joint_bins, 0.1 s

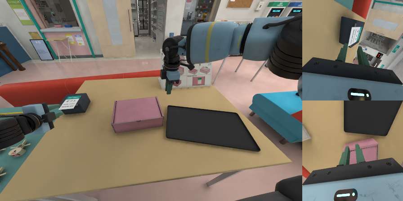R joints 149 19 -127 69 -56 76 127, 629 -172 943, 1 0 -100, -100 0 -1, 18. L joints 135 71 -121 116 18 -40 -5, 620 371 896, 88 -3 -47, 47 -1 88, 30. Torso joints 343. Base. Head -9 41. Camera 218 -14 1251, 74 -12 -66, -16 -99 0

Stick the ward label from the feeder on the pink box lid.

128 128 128 128 128 128 128 35 127 127 128 127 127 129 129 70 128 128 128 128 128 128
